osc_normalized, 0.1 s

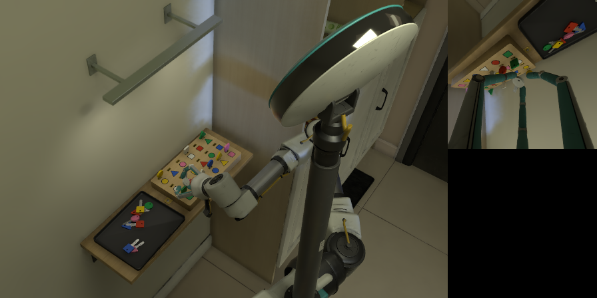R 594 -69 122, 73 -3 -69, 55 63 55, 29, tips 0 -21 200, 15 9 199, -20 12 200. Base. Camera -318 538 1514, 51 -43 -74, -62 -78 3

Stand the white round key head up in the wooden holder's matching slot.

[0.065, 0.009, 0.000, 0.269, 0.031, -0.151, 0.84, 0.000, 0.000, 0.000, 0.000, 0.000, 0.000, 0.000, 0.000, 0.000, 0.000, 0.000, 0.000]
